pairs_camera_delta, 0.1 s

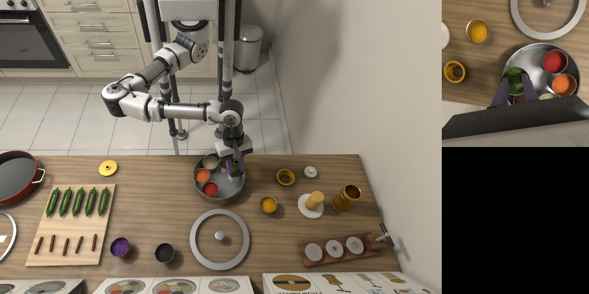R 49 77 906, 8 78 62, -94 27 -21, 28. Base. Camera 883, 2 -56 -83

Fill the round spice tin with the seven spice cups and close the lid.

position x=+1 y=+11 z=+19 rotation rx=-0.1 ry=+0.0 rz=+0.0 grip=+4 | base forward=+0 left=+0 turn_left=+0.0
